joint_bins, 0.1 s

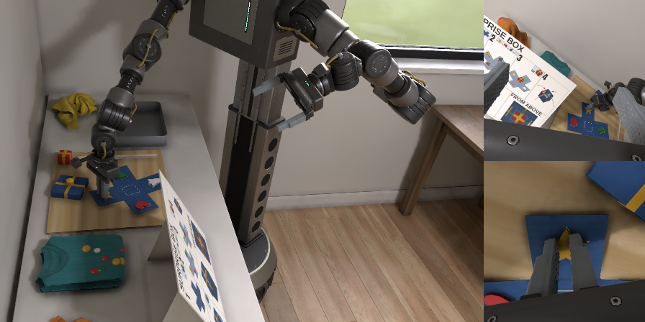R joints 63 -17 -136 17 -49 22 -34, 593 -53 36, 5 0 -100, -4 -100 0, 13. L joints -24 66 54 139 -60 -3 -62, 436 413 505, 81 -40 -42, -29 -91 31, 110. Torso joints 911. Base. Camera 1304 975 1040, -68 -48 -56, -65 75 14

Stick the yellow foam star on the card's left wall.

128 128 121 129 133 132 134 31 128 128 128 128 128 128 128 255 128 128 128 128
